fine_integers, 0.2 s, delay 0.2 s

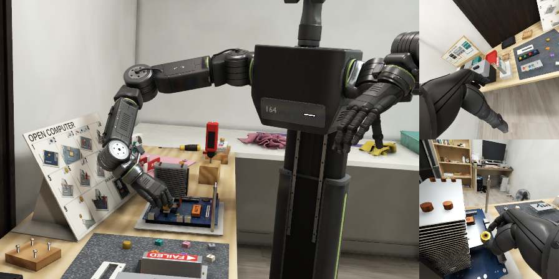R 349 -258 62, -56 6 -82, 11 99 0, 4, tips 7 30 103, 14 55 105, 6 38 53, -8 35 47, -18 35 43. L 494 293 351, 0 0 -100, -87 50 0, 81, tips 13 10 103, 18 -89 104, 3 -90 105, -11 -90 102, -24 -88 86. Base. Camera 1341 517 513, -82 -53 -20, -55 83 6
34901,-25780,6174,-1426,-25362,-449,428,689,2959,10288,1370,5499,10505,583,3793,5274,-798,3525,4698,-1822,3470,4254,49370,29340,35122,-15694,27207,-40,8060,1266,1036,10330,1774,-8905,10425,334,-8955,10524,-1054,-9009,10211,-2367,-8788,8574,0,0,0

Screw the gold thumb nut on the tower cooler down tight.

34808,-25572,6211,-1977,-25321,-627,0,2132,6732,7905,2252,1497,7903,584,3795,5265,-898,3625,4699,-1800,3471,4245,49374,29380,35104,-15694,27209,-54,8060,1266,1036,10330,1774,-8905,10425,334,-8955,10524,-1054,-9009,10211,-2367,-8788,8574,-9,-7,-1
